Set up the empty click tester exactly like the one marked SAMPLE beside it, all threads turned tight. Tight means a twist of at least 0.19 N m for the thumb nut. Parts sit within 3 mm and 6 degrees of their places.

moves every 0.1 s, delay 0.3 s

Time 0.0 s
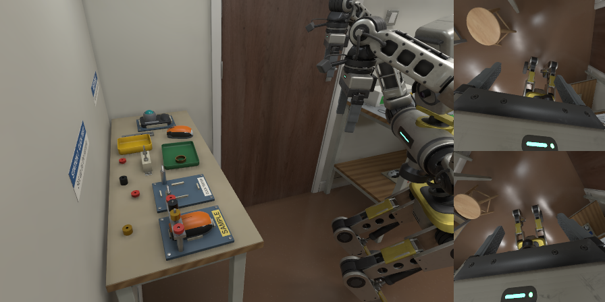C531 R588558491500600500518500598110e644538521 L577571412500600500518500598110e624545366

hold
R500498500 L500498500
R500494500e500494500 L500494500e500494500
R500489500e500488501 L500489500e500488499
R500484500e500482501 L500484500e500483499
R500479500e500480499 L500479500e500480500
R500475500e499479496 L500474500e500478502
R500475500e500478495 L500475500e500478502
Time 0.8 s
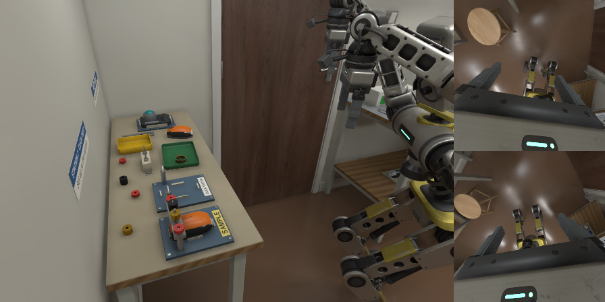C531 R588554491500600500518500598110e644534521 L577567412500600500518500598110e624541366

R500477500e502478495 L500477500e500478501
R500480500e500479500 L500480500e500479500
R500481500e499480502 L500481500e500480499
R500480500e500479500 L500480500e500480500
R500478500e501479498 L500479500e500479500
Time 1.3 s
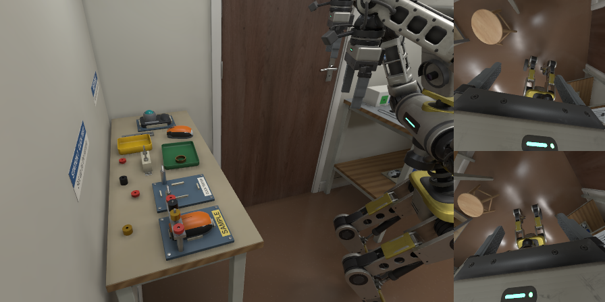C531 R588541491500600500518500598110e644522519 L577553412500600500518500598110e624529367

R500478500e501478498 L500478500e500479501
R500480500e500480501 L500480500e500479500
R500481500e500480502 L500481500e500480499
R500480500e500480501 L500480500e500480499
R500480500e499480501 L500480500e500479500
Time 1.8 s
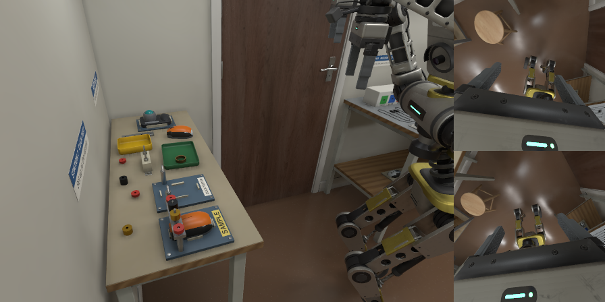C531 R588529491500600500518500598110e644511519 L577542412500600500518500598110e624518367

R500479500e500480500 L500480500e500479500
R500480500e500479501 L500480500e500479500
R500480500e500480501 L500480500e500479500
R500480500e499480501 L500480500e500480500
R500481500e499481503 L500481500e500480499
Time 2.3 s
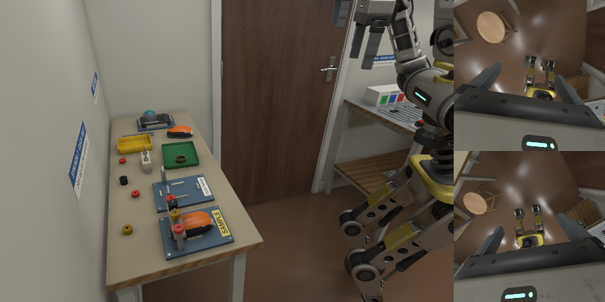C531 R588518491500600500518500598110e644499519 L577531412500600500518500598110e624506366

R500485500e500480505 L500485500e500481497
R500491500e501486504 L500491500e500487497
hold
L500499500
hold
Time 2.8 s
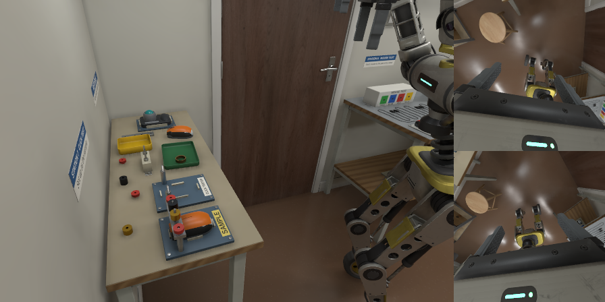C531 R588510491500600500518500598110e644489521 L577522412500600500518500598110e624496366

R500499500
hold
hold
B506500502
B516500505
B527500509
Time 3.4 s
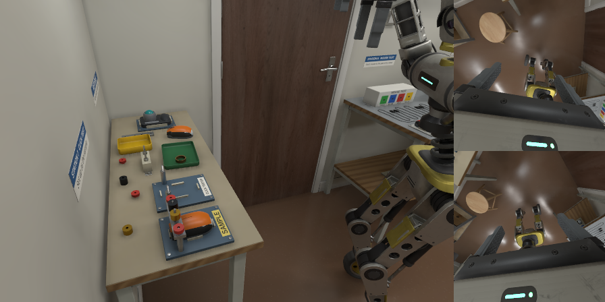C531 R588509491500600500518500598110e644489521 L577522412500600500518500598110e624496366

B537500513
L498501500 B547501517
B554501519
B560501521
B564501522
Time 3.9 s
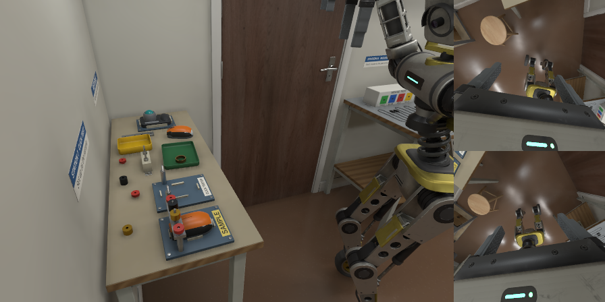C531 R571509490499600500514500599110e626489522 L563522411500600500514500599110e611496366

B566502523
B566502523
B564502523
B560501521
B554501519
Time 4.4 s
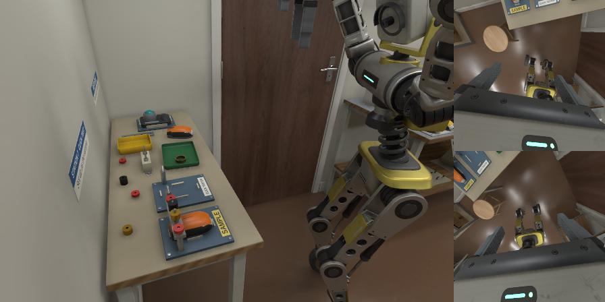C531 R533509485500600500506500600110e585489522 L532522406500600500505500600110e584496365

B547501517
B539500514
B529500510
B518500506
B507500503
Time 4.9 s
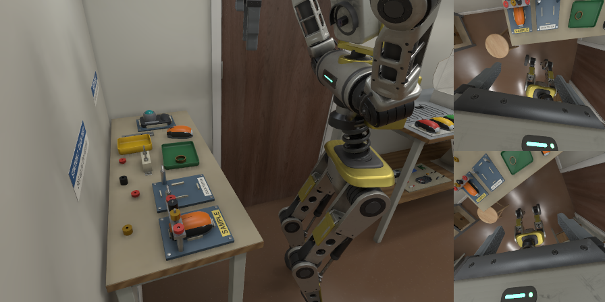C531 R503510479500600500499500600110e553489519 L507522399500600500498500600110e562496363

B503500507
B505500518
B511500531
L498501498 B517501543
B521501553
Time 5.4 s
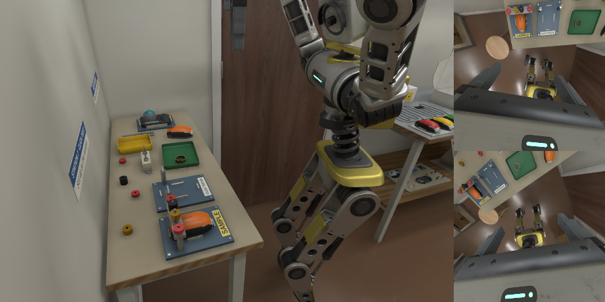C531 R498509476500600500495500600110e545489517 L504522396500600500495500600110e560496361

R499500498 B524501562
B526501569
B528502574
L501500499 B528502576
L501500499 B528502576
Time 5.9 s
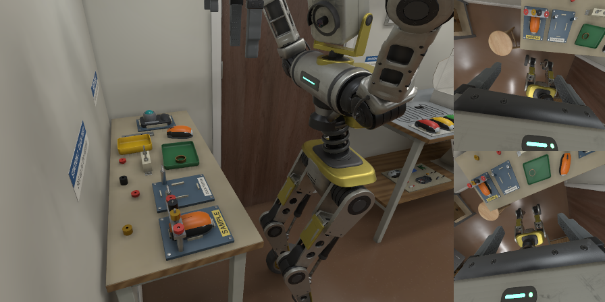C531 R484509453500600500475500597110e522489503 L507522376500600500474500597110e569496354

B527502573
B526502568
B523502562
B519501553
B515500543
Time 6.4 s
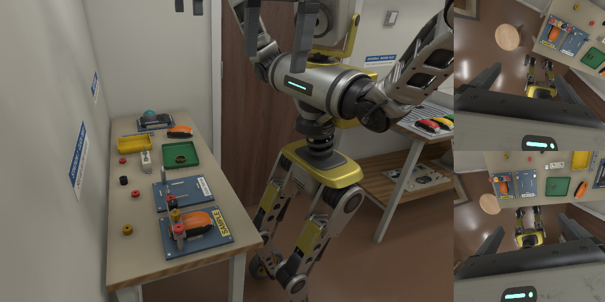C531 R474509419500600500449500586110e497489478 L518522352500600500449500586110e584497348

L500499502 B512500531
R500500502 B507500518
hold
L500500501
hold
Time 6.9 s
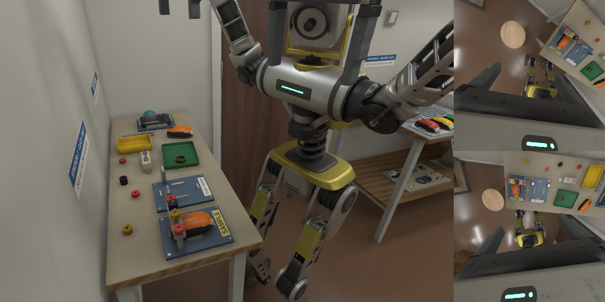C531 R473510400500600500437500577110e487489462 L526522340500600500437500577110e592496346

R499500500
hold
hold
hold
R500503502500500500467
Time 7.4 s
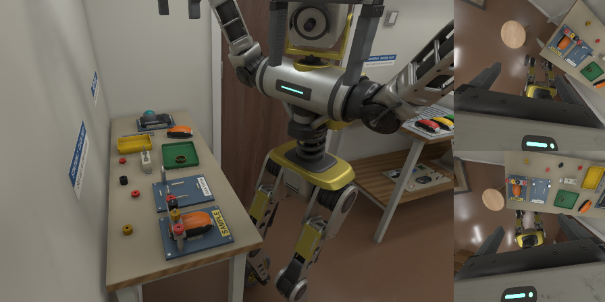C531 R473509401500600500437500577110e487489463 L526522341500600500437500577110e592496346

R499506504500501500500
R498511509500502500500
R497517512500503500500
R497524517500503500500
R496530521500504500500
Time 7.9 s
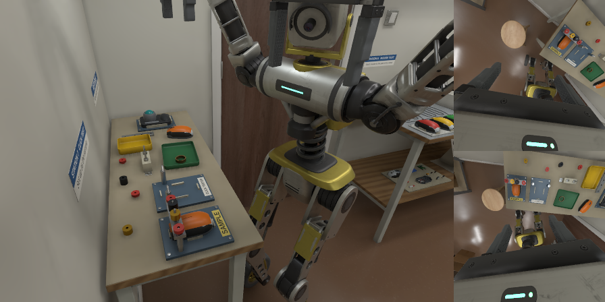C531 R473512403500600500438500578077e486489466 L526522341500600500437500577110e592496346

R495535526500505500500e479511536
R494539529500506500500e473519538
R493542531500506500500e475522538
R493542532500506500500e476526536
R494542533500506500500
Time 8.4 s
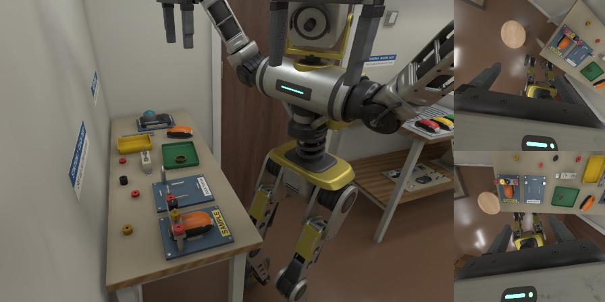C531 R471529415499600500445500583077e476494484 L526522341500600500437500577110e592496346

R494542533500506499500e482529535
R494541533501506499500e484533534
R493541534501506500500e487535533
R493540535500507500500e489541534
R493539535500507500500
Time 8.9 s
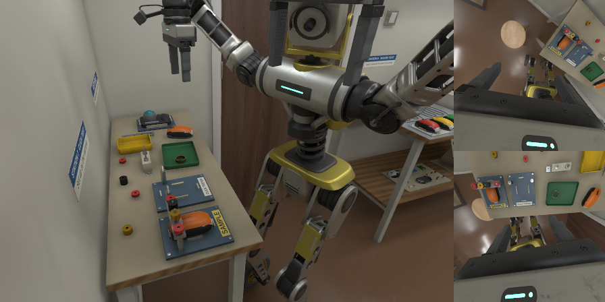C531 R467553433500600499455501589077e465510504 L526522341500600500437500577110e592496346

R492539536501506500500
R492538536501506500500
R493538537500506500500
R493537538500506500500
R492536538500506500500
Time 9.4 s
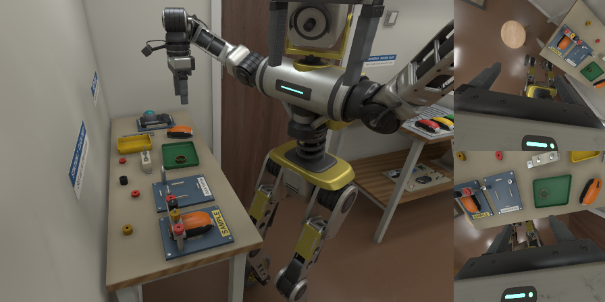C531 R463574452500600500466500594077e463533523 L526522341500600500437500577110e592496346

R492536538501506500500
R492535540501507500500e535546526
R491534541501507500500e542532526
R491532543501506500500e546521524
R491531542500506501500e547508521
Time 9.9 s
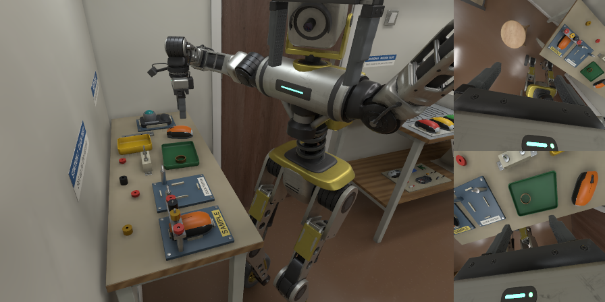C531 R459594473500600499478501597077e476563539 L526522341500600500437500577110e592497346

R490531543500506501500e545498518
R490529544501506500500
R490527545501507500500
R491526543500506500500
R492522539500505500500e523505503
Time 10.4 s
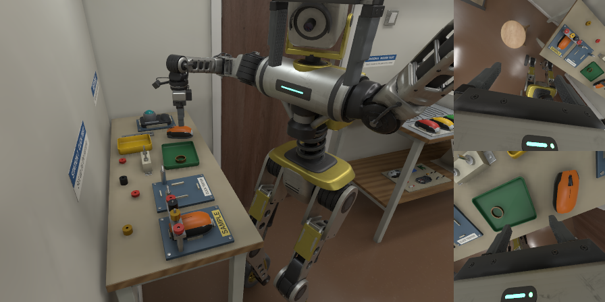C531 R454612496500600500489500599077e501568550 L526522341500600500437500577110e592496346

R493517532500505501500e517506501
R495512522e511505500
R498507513500502500500
R499503506
hold
